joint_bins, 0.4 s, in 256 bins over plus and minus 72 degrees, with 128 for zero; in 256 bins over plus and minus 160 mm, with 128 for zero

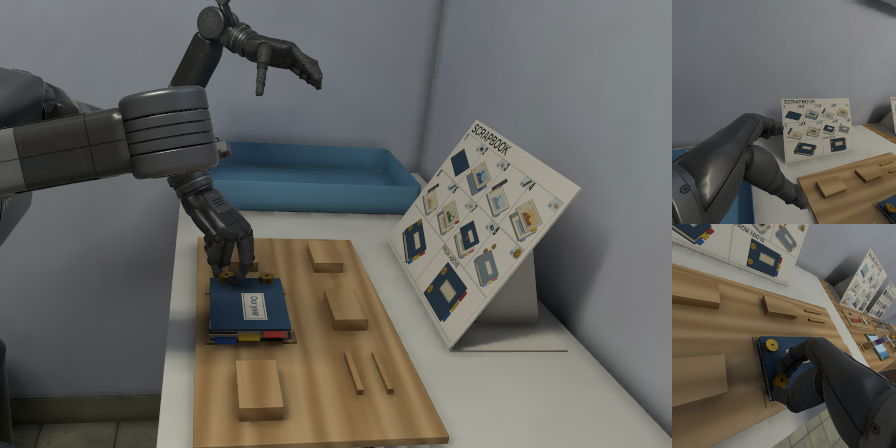R joints 118 20 -107 121 76 -100 138, 432 -79 48, 0 1 -100, 77 -64 -1, 17, tips 14 31 124, 23 63 125, 6 63 125, -10 43 56, -22 42 51. L joints 64 42 3 101 76 -87 38, 548 282 291, 21 -72 -66, -96 -3 -28, 96, tips 15 12 123, 21 -106 124, 4 -106 125, -13 -107 122, -28 -104 102. Torso joints 183. Base. Camera 405 -1064 521, 18 92 -36, 98 -16 10

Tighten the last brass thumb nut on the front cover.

137 111 114 96 176 126 178 6 128 128 128 128 128 128 128 128 128 128 128 128 128 128 128 129 128 128 128 128 128 128 255 128 128 128 128 128 128 128 128 128 128 128 128 128 128 128 127 128 128 128
